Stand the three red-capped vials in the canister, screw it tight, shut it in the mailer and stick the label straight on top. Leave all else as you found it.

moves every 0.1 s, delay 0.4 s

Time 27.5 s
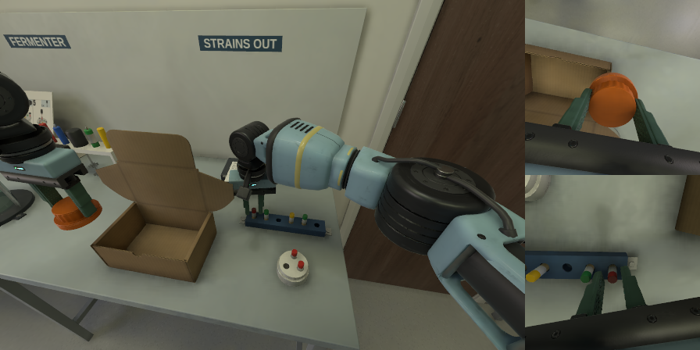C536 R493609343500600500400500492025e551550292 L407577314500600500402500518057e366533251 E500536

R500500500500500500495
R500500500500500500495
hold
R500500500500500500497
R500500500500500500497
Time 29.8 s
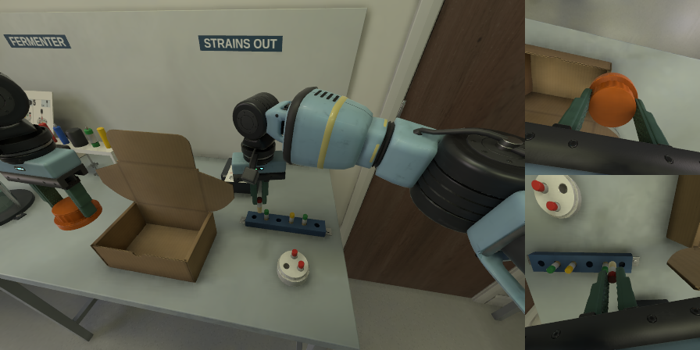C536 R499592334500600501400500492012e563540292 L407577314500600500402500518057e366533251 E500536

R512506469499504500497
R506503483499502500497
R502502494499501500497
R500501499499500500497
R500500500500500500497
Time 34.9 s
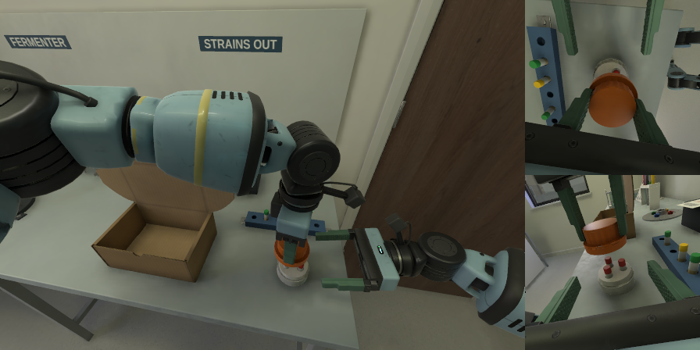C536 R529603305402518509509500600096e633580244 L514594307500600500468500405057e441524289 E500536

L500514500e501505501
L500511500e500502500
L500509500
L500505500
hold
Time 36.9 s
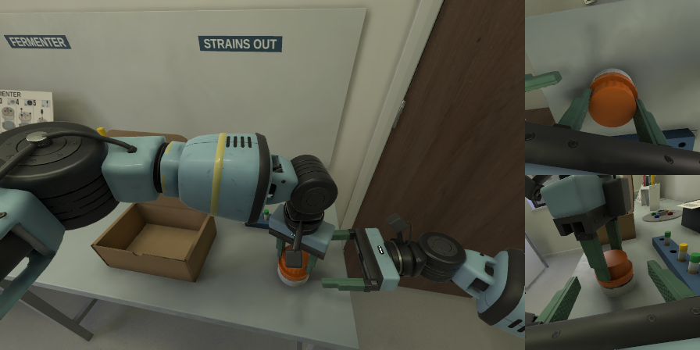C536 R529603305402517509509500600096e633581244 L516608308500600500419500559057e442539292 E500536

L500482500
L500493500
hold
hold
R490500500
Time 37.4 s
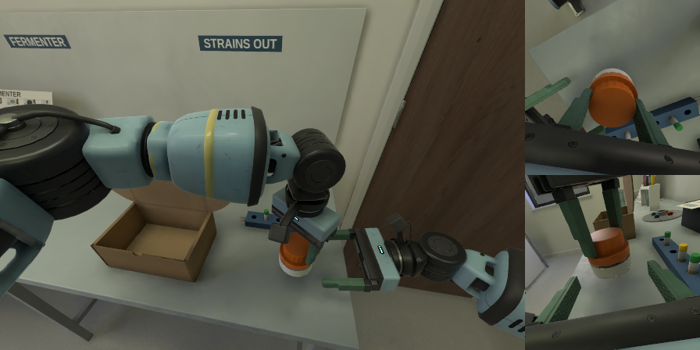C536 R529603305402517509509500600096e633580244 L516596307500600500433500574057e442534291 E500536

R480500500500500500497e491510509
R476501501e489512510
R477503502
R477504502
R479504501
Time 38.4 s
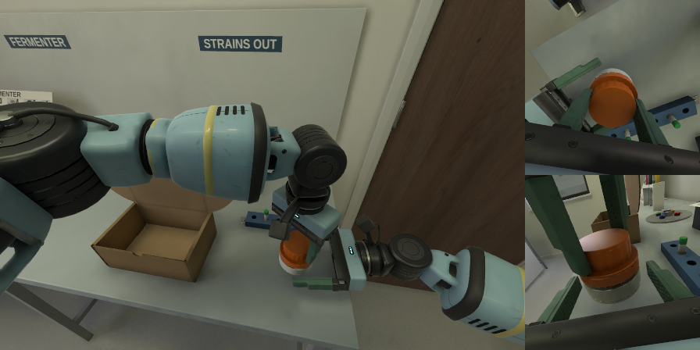C536 R515604306402517509509500600093e626586251 L516595307500600500433500574057e442533291 E500536

hold
hold
hold
hold
L500500500500521500500
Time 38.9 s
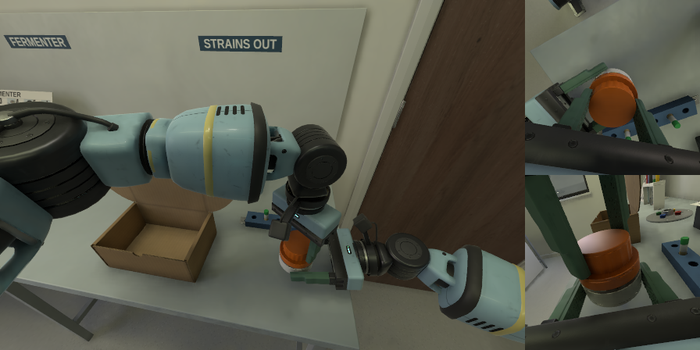C536 R514604306402518509509500600071e626586252 L516595307500600500433500574057e442533291 E500536

L500500500500542501500e501504501
L500500500500550501500
L500500500500550500500e501504501
L500501500500550500500
L500500499500550501500
L500499499500551501500e502505501
L501500499500551501500
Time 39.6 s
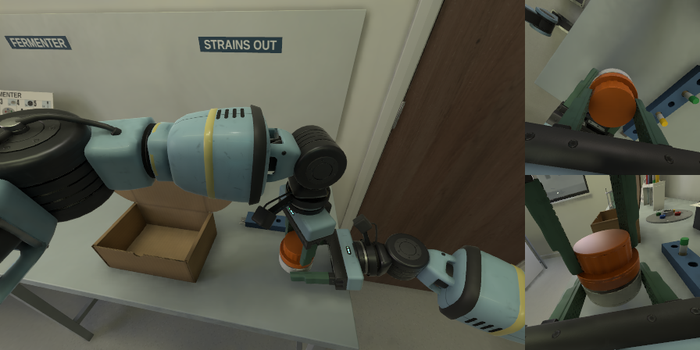C536 R514605306402517509509500600071e625587252 L516596308500600500475500597057e442535292 E500536

L501500500500551500500e500503501
L500500499500551500500
L500500499500551500500
L500500499500551501500e501505501
L500500499500550501500
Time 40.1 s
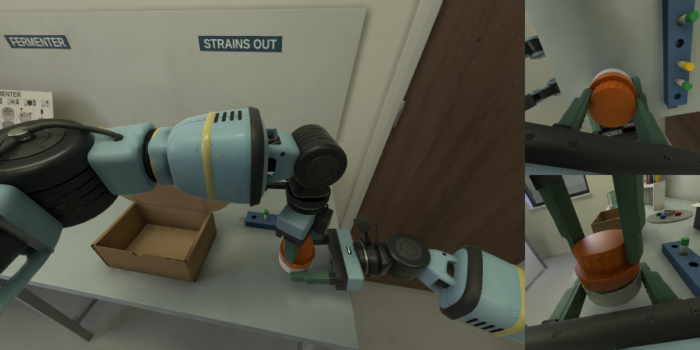C536 R514604306402517509509499600071e625586251 L516595308500600500563500578057e441538292 E500536

L500500499500550501500e500502500
L500499500500551500500
R501501501499500500500 L500500500500551500500
L500502499500551501500e499502500
R501500501 L500500499500547501500
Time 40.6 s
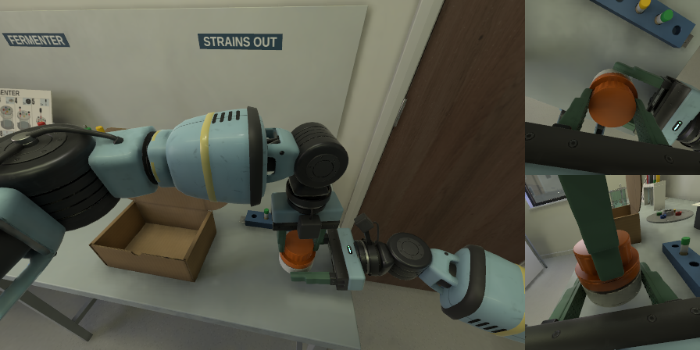C536 R514603305402517509509499600071e626586251 L516594307500600500600500496057e441539292 E500536

L500499499500530501500
L499500500500511500500
L499500500
hold
L500500499500500500515
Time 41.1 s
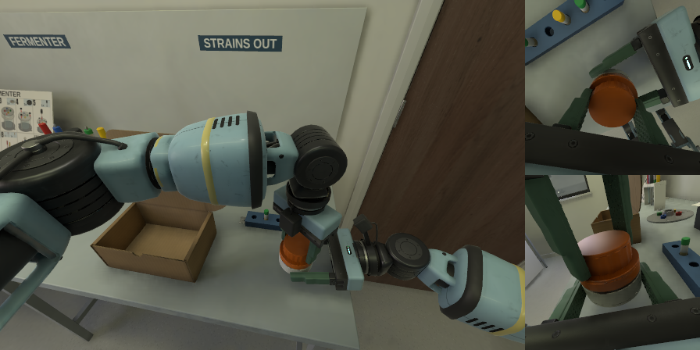C536 R514604306402518509509499600071e625586252 L516595307500600500557500418057e441542293 E500536

hold
hold
hold
L499500501500496500500
L499500500500478500500
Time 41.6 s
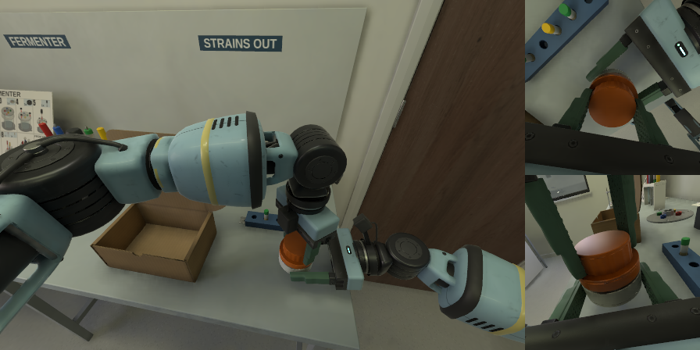C536 R514604306402518509509499600071e626586252 L516595307500600500548499413060e441542293 E500536

L500500500500458500500e502496500
L500500500500449500500
L500499500500448500500
L500499500500448500500e501494499
L500500500500448500500
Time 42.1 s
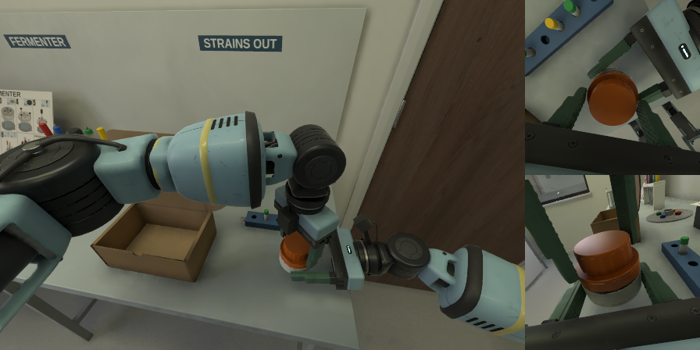C536 R514604306402518509509500600071e626586252 L516595307500600500554499416072e441542293 E500536

L500500500500447500500
L500502500500447500500e499494499
L500500500500448500500
L500499500501448500500
L500500500500447500500e500494498
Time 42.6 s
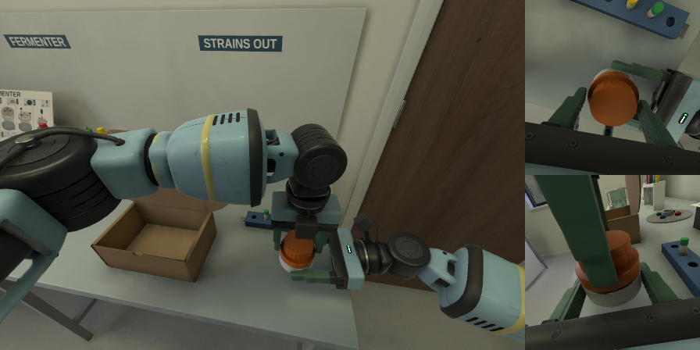C536 R514604306402518509509500600071e626586252 L516595307500600500600500502072e441540292 E500536

L500499500500448499500
L500499500500448499500
L500500500500447500500e501496499
L500500500500447500500
L500500500500448500500e501491498
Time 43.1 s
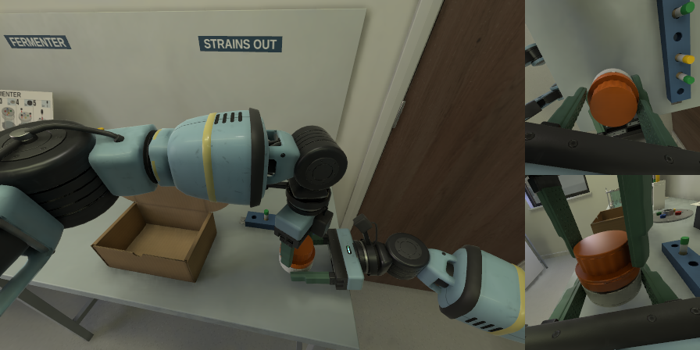C536 R514605306402518509509500600071e625586252 L516596307500600500554500584072e441538292 E500536

L500499500500448500500
L500499500500447500500
L500500500500447499500e500492498
L500500500500447499500
L499500500500448500500
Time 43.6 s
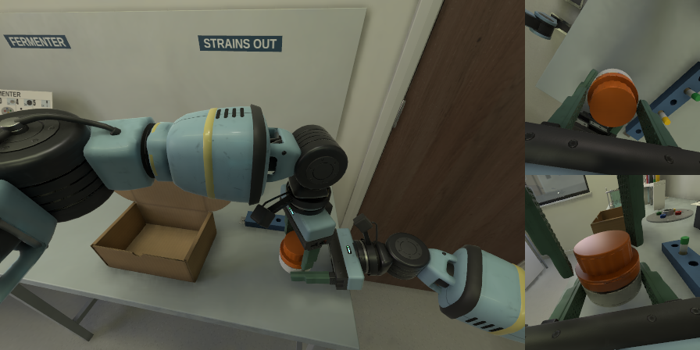C536 R514604306402518509509500600071e625586252 L516595307500600500470500595072e442534291 E500536

L500500500500448500500e502490497
L500500500500448500500
L500499500500448500500
L500500500500447499500e502490497
L500500500501447499500
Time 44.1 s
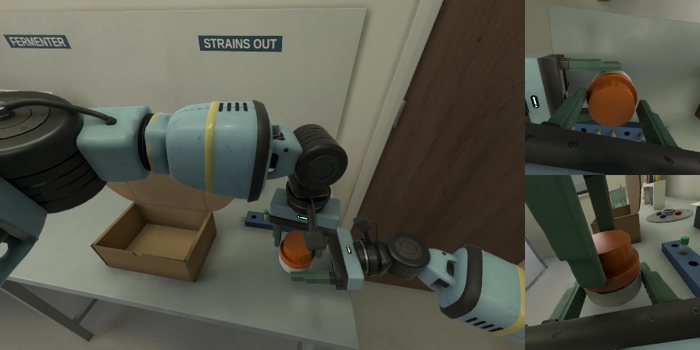C536 R514604306402518509509500600071e625586252 L516595307500600500402500520072e442530290 E500536

L500500500501448500500
L500499500500451500500
L500500500500469500500e502493497
L500500500500489500500
hold
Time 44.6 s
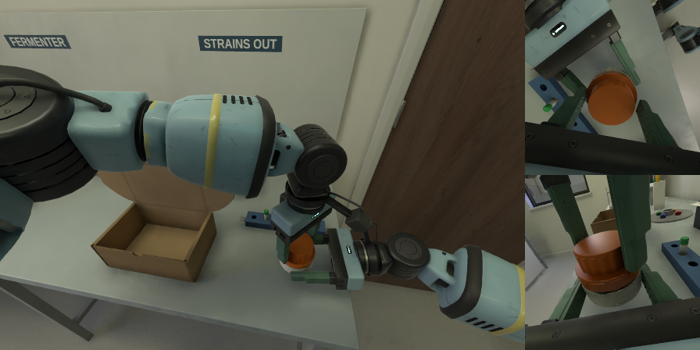C536 R514604306402518509509500600071e625586251 L516595307500600500422500437072e443525289 E500536

hold
L498503501500500500494
L498505501500500500472
hold
L499501500
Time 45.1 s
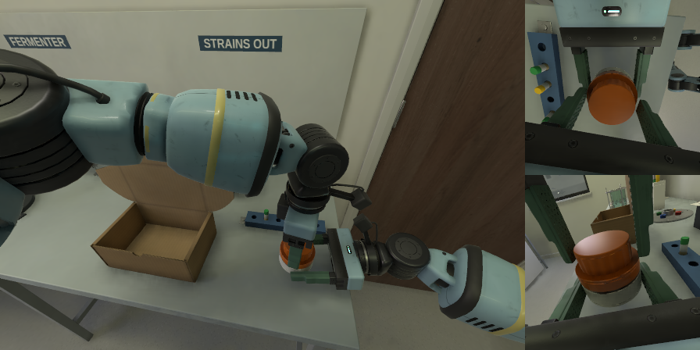C536 R514604306402518509509500600071e625586252 L516595307500600500468500405072e445522288 E500536

hold
L499501500500504500500
L500501500500523500500
L500501500500543500500e497508503
L500501499500553500500
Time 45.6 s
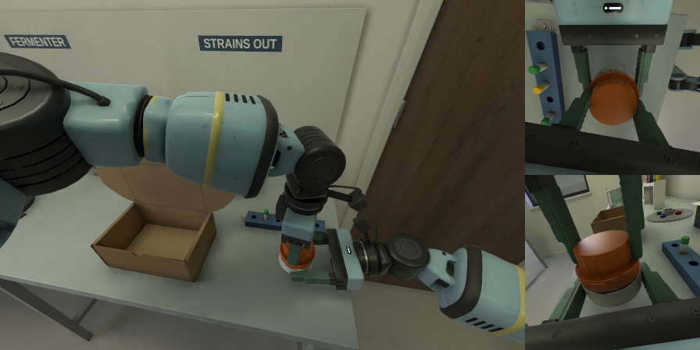C536 R514604306402518509509500600071e625586252 L516596308500600500468500405056e444523288 E500536

L500502499500556501500
L500502499500557501500e499509503
L499502499499556501500
L499501499499556501500
L499502499500557501500e498511503
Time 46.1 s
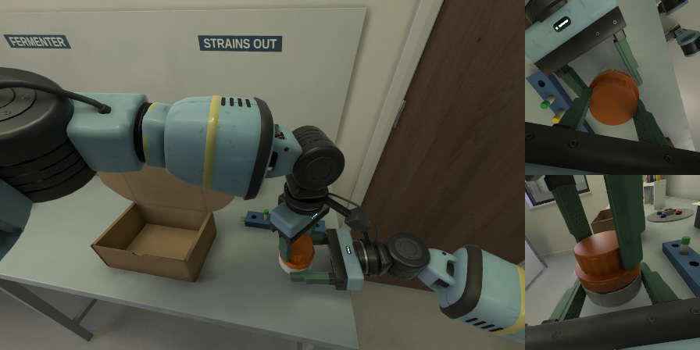C536 R514604306402518509509500600071e625586252 L516596308501600500419501441056e443526289 E500536

L498501499500556501500
L498501499500556502500e500508502
L498501499500556502500
L498502499500556502500e500505501
L497502500500556502500
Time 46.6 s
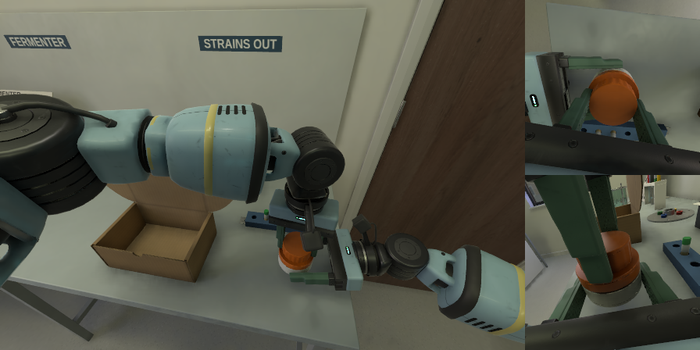C536 R514605306402518509509499600071e625586252 L516596308501600500408501539056e442531291 E500536

L497501500500556502500
L497502501501556502500e499506501
L497502501501556501500
L497501501501556501500
L497501501501556502500e501505501
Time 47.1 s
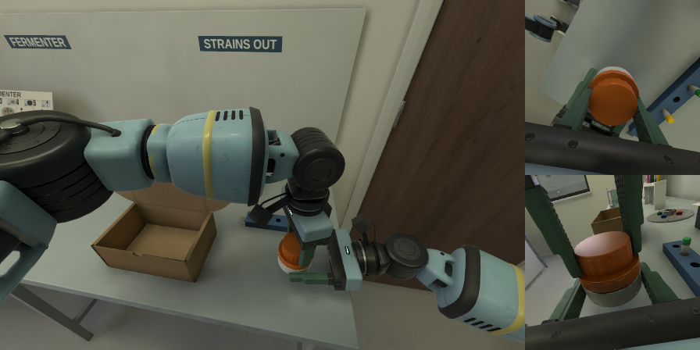C536 R514605306402518509509499600071e625586252 L516596307501600500486501599056e441535292 E500536

L498501502501556502500
L498501502501555501500e499501500
L498501502501555501500
L498501502501556501500
L498502501501556501500
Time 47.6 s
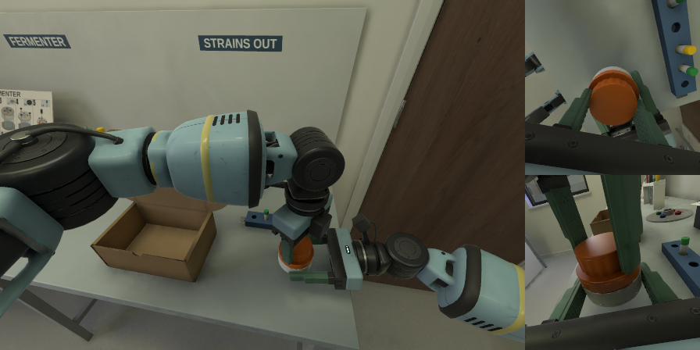C536 R514604306402518509509500600071e625586252 L516596307501600499570500571056e441539292 E500536

L499501502501556501500e499502500
L499501501501556501500
L499501501501552500500
L499501501501534500500
L500501500
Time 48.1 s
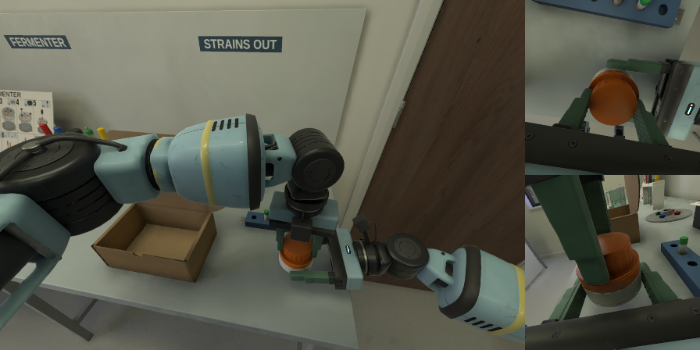C536 R514605306402518509510500600071e625586252 L516597307500600499595499467056e441542293 E500536

L500501500500506501500
hold
L500501500
R500499498500497500523 L500501500501503500500
hold
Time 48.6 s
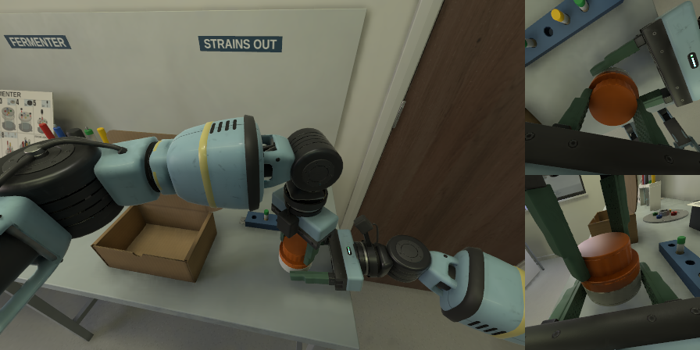C536 R514605306402518512512500599071e626586251 L515597308501600500562499421057e440543293 E500536

hold
hold
hold
R500500500
hold
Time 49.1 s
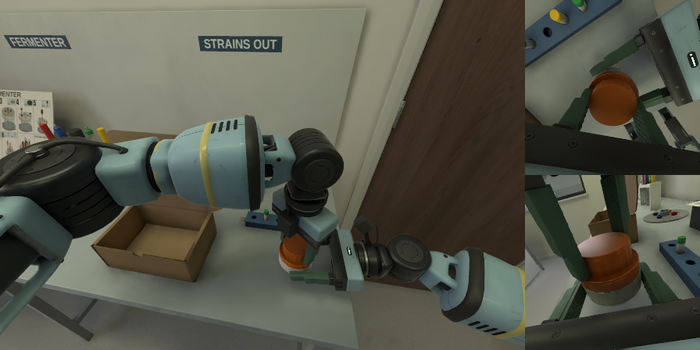C536 R514605306402518512512500599071e626586251 L516597307500600500561500421057e440543293 E500536

hold
R502500500 L500497500
R512495499 L500487500e500490499
R523491498 L499477500500498500500e498484498
R529488497 L494475499500488500500
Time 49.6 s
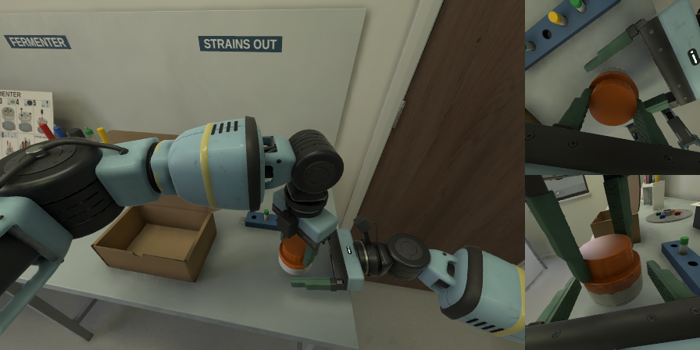C536 R514604306402518509510500600094e626586251 L515597308500600500559500419057e440543293 E500536

R527489497 L487477499500477500500
R516493499 L480482500500468500500
R505498499 L475489501499463500500e478490498
L473493502499461500500e474491497
L472495502500461500500e473491496
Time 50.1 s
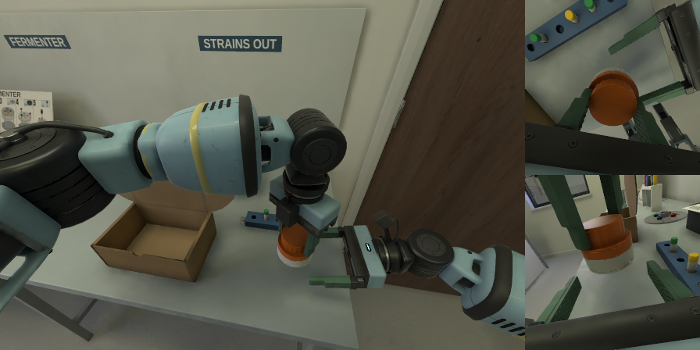C536 R524600305402518509509500600094e630583247 L514588307500600500568500427057e439538292 E500536

L472497502500461500500
L473497503500461500500
L472499503500461500500
L472500503500461500500e475494493
L472500504500460500500e475494492
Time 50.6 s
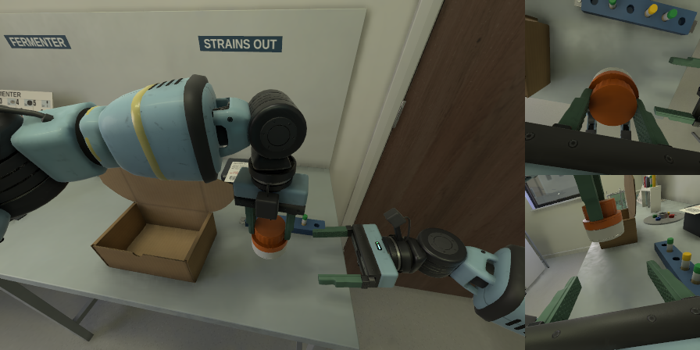C536 R527599305402518509509500600094e632581244 L500583308500600500599500487057e427533291 E500536

L473499504500461500500e477495492
L473501504500461500500e478497492
L472501504500461500500e478497491
L472501505500461500500e477498490
L472501505500461500500e479498490
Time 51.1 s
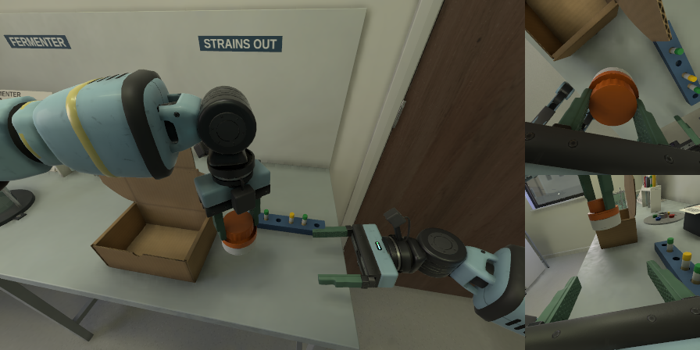C536 R526599305402518509509500600094e632581244 L485583310500600500582500557057e413531288 E500536

L473501505500461500500e479497489
L473502505500461500500e480498489
L473501505500461500500e481499489
L472501506500461500500e483498489
L472501506500461500500
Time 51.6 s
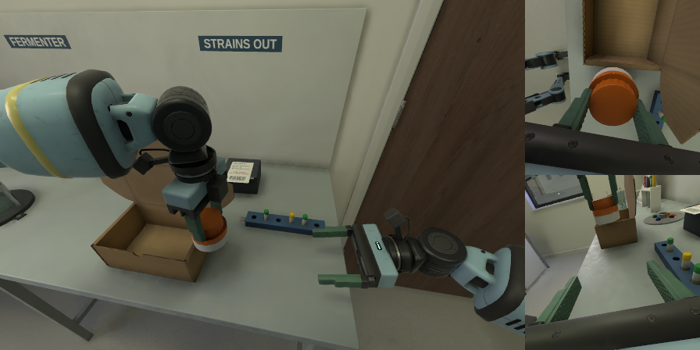C536 R526599305402518509509500600094e632581244 L470584312500600500524500597057e401530283 E500536

L473501506500461500500
L473501507500461500500
L473500507500461500500e485498488
L473500507500460500500e485497487
R500500500 L474499508500462500500e487500489
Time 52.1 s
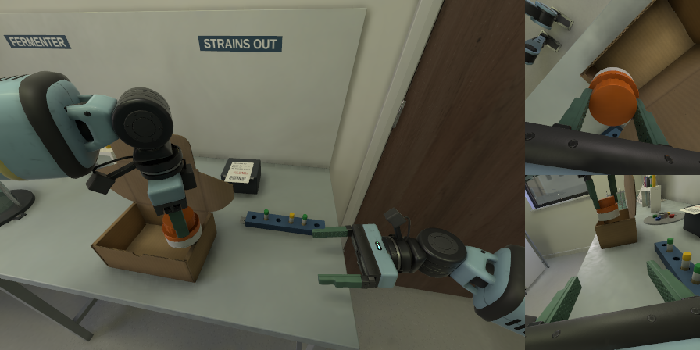C536 R526599305402518509509500600094e632581244 L455585315500600500453500588057e391529276 E500536

L478499507500467500500e490500491
L483499506501474500500e493498493
L491500503500486501500
L496499501500495500500
L500500500
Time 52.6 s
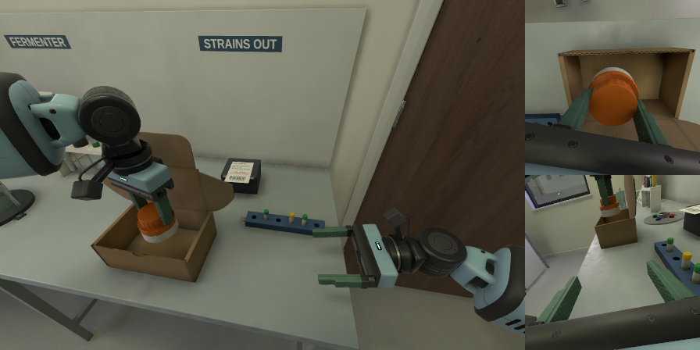C536 R526599305402518509509500600094e632581244 L443585318500600500409500541057e383529270 E500536

hold
hold
hold
L499510500
L498521501
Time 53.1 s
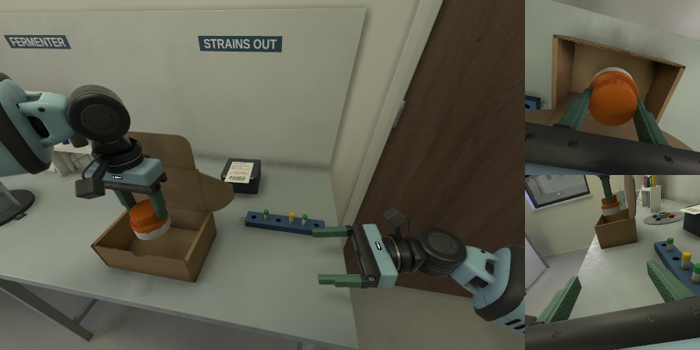C536 R526599305402518509509500600094e632581244 L438585320500600500401500517057e381529268 E500536

L498529501
L499531501
L500532500
L500530500e500511503
L500523500e500508502
L500516500e501505502
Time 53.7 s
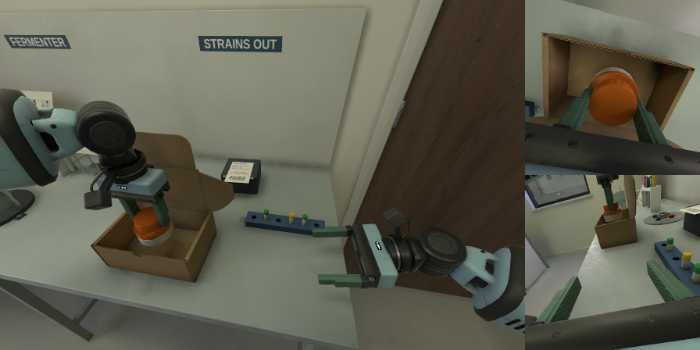C536 R526599305402518509509500600094e632581244 L437592320500600500402500517057e380532269 E500536

L500512499
L500509500
L500505500
hold
hold
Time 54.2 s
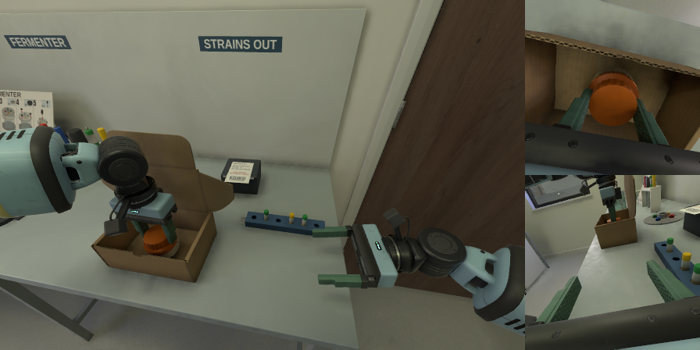C536 R526599305402518509509500600094e632581244 L437607320500600500402500517057e380538271 E500536

hold
L500502500500500500519
hold
hold
hold
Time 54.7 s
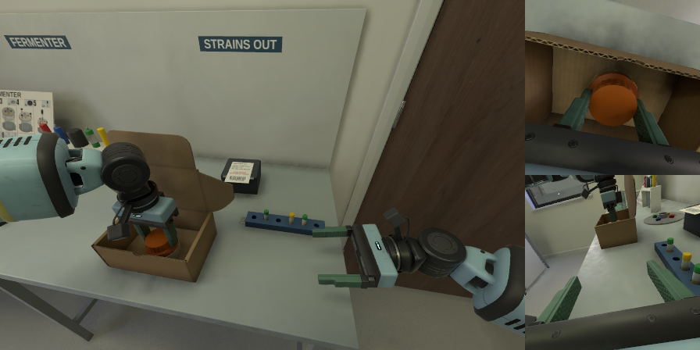C536 R526599305402518509509500600094e632581244 L437609320500600500402500517057e380539271 E500536

L500500500
L500490500
L500477500500501501496
L502466499500506498500
L504462499500514495487e497485493
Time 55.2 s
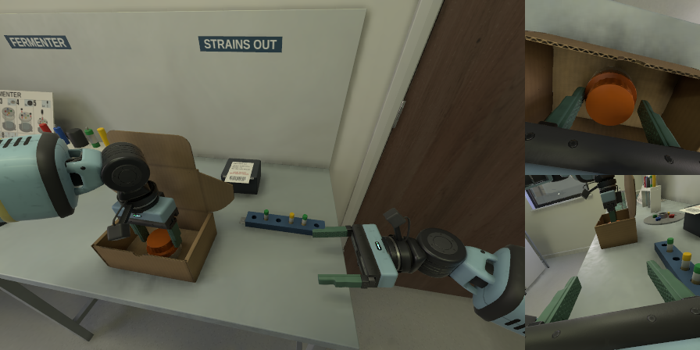C536 R526599305402518509509500600094e632581244 L437609320501600500402501517075e380539271 E500536

L507465498501524492500
L511471497502532490490
L514473497504535488500
L515474498506536487490
L516474498508536487500
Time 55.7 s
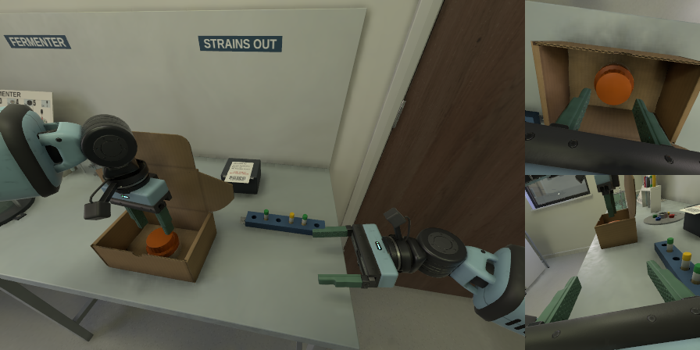C536 R526599305402518509509500600094e632581244 L438594320505600500405505532061e380534269 E500536

L516475498509536487490e497500497
L516474498510535487500
L515474498512534487494
L512478498512530489500
L509481499511523491500
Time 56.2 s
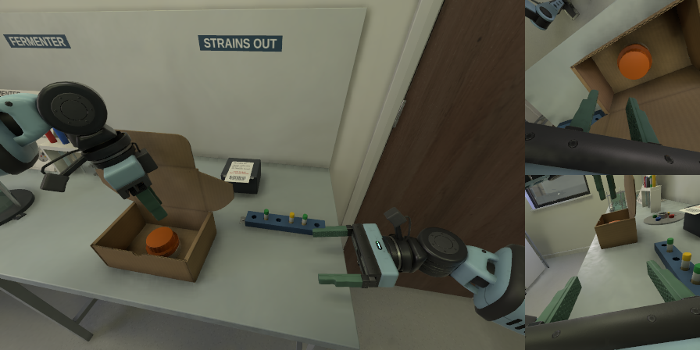C536 R526599305402518509509500600094e632581244 L446579318528596500447515583034e376535266 E500536

L505488500506514495500
L502496500502505498500
hold
hold
hold
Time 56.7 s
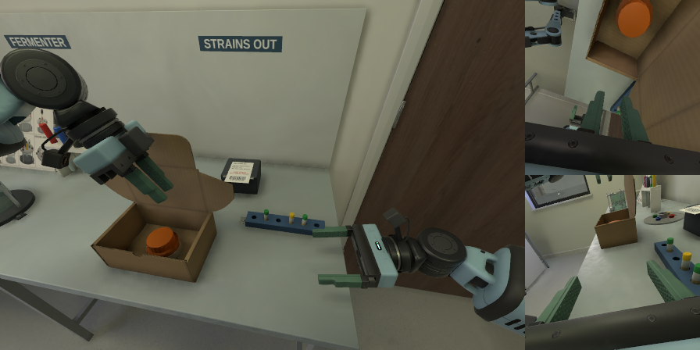C536 R526599305402518509509500600094e632581244 L452567318546589499499501600024e375537265 E500536

B499502499
B499505498
B498509497
B497514497
B496518496
B495521494
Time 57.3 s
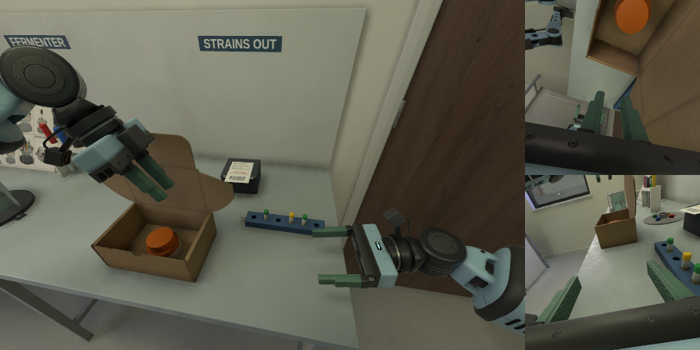C536 R526599305402518509509500600094e632581245 L453567317547588499500501600024e375537265 E500536

B494524493
B494528492
B494531491
B493533490
B492535490
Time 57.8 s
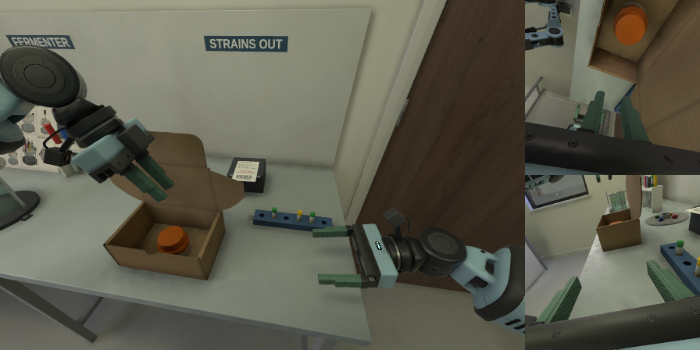C536 R526599305402518509509500600094e633581245 L453567317547588499500501600024e376537265 E500536

B492536490
B492538489
B491538489
B491539489
B492539489
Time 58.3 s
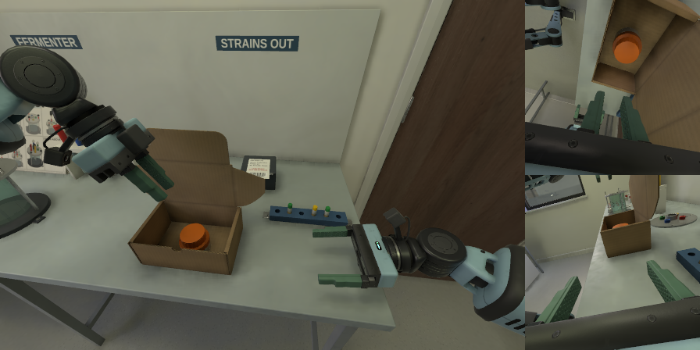C536 R526599305402518509509500600094e634581245 L453567317547588499500501600024e377537265 E500536

B492538489
B492537490
B492535490
B492534490
B493532491
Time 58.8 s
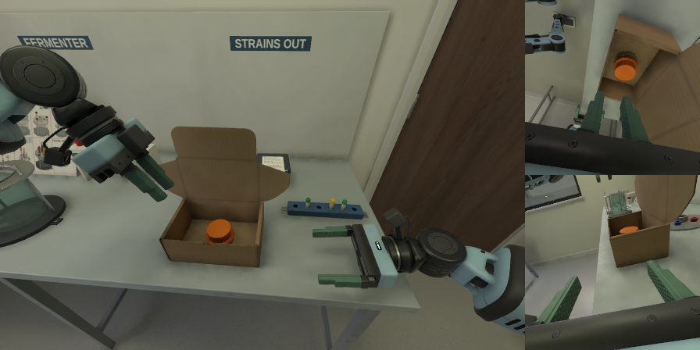C536 R526599305402518509509500600094e634581246 L453567318547588499500501600024e377537265 E500536

B494529492
B494525493
B495522494
B496519494
B497515495
